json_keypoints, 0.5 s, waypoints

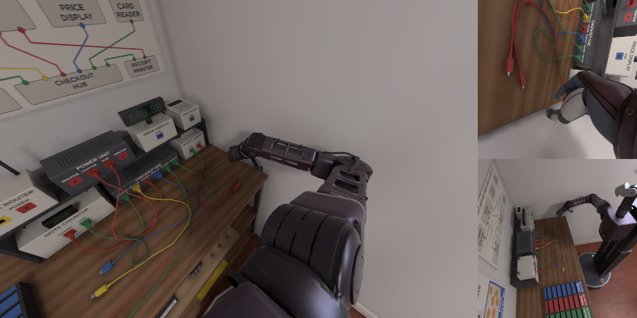R 406 -460 123, 22 -60 -77, 77 59 -24, 13, tips 13 21 104, 13 58 105, 5 36 62, -8 34 56, -18 32 50. Base. Head -52 45. Camera 100 -68 622, 44 -56 -71, -79 -61 0
{"arm": {"points": [379.7, -387.3, 215.2, 392.8, -469.2, 127.0, 418.5, -449.8, 119.0], "thumb": [12.9, 21.3, 104.3], "index": [12.7, 58.1, 105.4], "middle": [5.2, 36.2, 62.2], "ring": [-8.3, 34.0, 55.5], "little": [-18.2, 32.3, 50.1]}, "base": [0.0, 0.0, 0.000], "head": [-0.908, 0.784]}

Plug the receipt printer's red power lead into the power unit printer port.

{"arm": {"points": [378.8, -348.0, 152.8, 389.4, -434.1, 68.2, 421.2, -423.6, 68.1], "thumb": [12.7, 21.3, 104.3], "index": [12.5, 58.2, 105.4], "middle": [4.7, 36.5, 62.2], "ring": [-8.3, 34.0, 54.9], "little": [-18.0, 32.3, 50.2]}, "base": [0.0, 0.1, 0.000], "head": [-0.906, 0.784]}
